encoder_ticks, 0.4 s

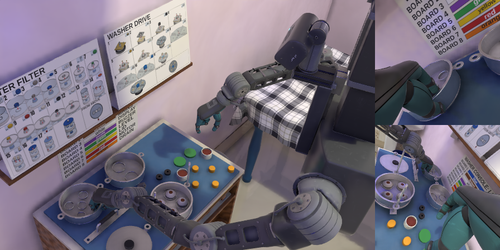R joints 37 73 -52 126 62 -51 15, 456 -235 246, 0 0 -100, 80 60 0, 30, tips 15 16 124, 15 77 125, 6 43 74, -10 40 66. L joints 41 6 -43 44 -3 -30 44, 730 122 41, 25 -1 -97, -97 4 -25, 1, tips 15 -38 125, 21 -56 126, 4 -53 126, -13 -53 122. Torso joints 456. Base. Camera 156 933 1390, 23 -69 -68, -93 -37 7
2473,2880,1457,3481,2758,1463,2219,30,15,16,124,15,77,125,6,43,74,-10,40,66,2511,2120,1557,2547,2014,1702,2554,1,15,-38,125,21,-56,126,4,-53,126,-13,-53,122,456,0,0,2048

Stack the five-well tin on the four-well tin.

2474,2879,1457,3480,2758,1462,2219,30,15,15,124,15,77,125,6,43,73,-10,41,66,2505,2136,1559,2595,2030,1669,2540,0,20,-76,103,20,-34,115,5,-43,119,-12,-45,120,456,0,0,2048
